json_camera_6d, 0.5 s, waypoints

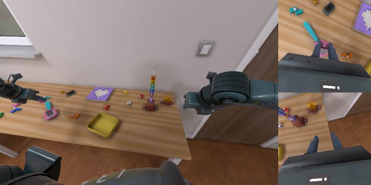R 231 66 411, 9 37 92, 99 7 -13, 42. L -582 43 551, -1 35 94, 100 1 1, 23. Base. Head 16 38. Camera 497, 0 -79 -61
{"right": {"position": [0.231, 0.066, 0.411], "rotation": [0.114, -0.925, 0.362, 0.989, 0.072, -0.129], "gripper": 0.042}, "left": {"position": [-0.582, 0.043, 0.551], "rotation": [0.009, -0.935, 0.353, 1.000, 0.012, 0.007], "gripper": 0.023}, "base": [0.000, 0.000, 0.000], "head": [0.279, 0.656]}

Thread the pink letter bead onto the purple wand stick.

{"right": {"position": [0.230, 0.066, 0.412], "rotation": [0.117, -0.923, 0.365, 0.989, 0.076, -0.127], "gripper": 0.042}, "left": {"position": [-0.456, 0.003, 0.536], "rotation": [0.290, -0.905, 0.312, 0.942, 0.213, -0.260], "gripper": 0.020}, "base": [0.000, 0.000, 0.000], "head": [0.279, 0.656]}
